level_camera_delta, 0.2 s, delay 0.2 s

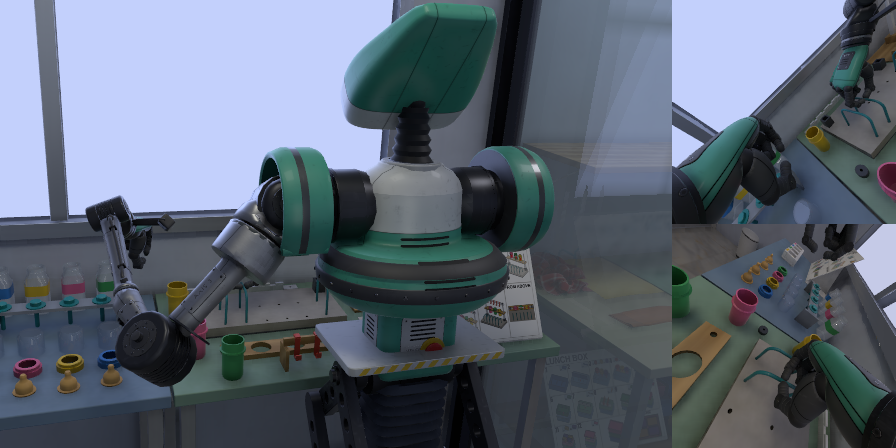R -184 641 1433, 3 100 0, -97 3 -26, 0, tips 18 37 107, 19 53 108, 6 45 63, -10 43 56, -22 42 51. L -382 529 1307, 0 95 31, 0 31 -95, 6, tips 18 -32 106, 18 -63 108, 7 -43 74, -10 -40 66, -21 -39 60. Base. Camera 724, 2 31 95, 100 -6 0

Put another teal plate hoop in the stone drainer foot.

R500501500500500500507t500492500i499508499m500499502r500500500l500499501 L500500500t500500500i500501500m500500500r500500500l500500500 B500500500
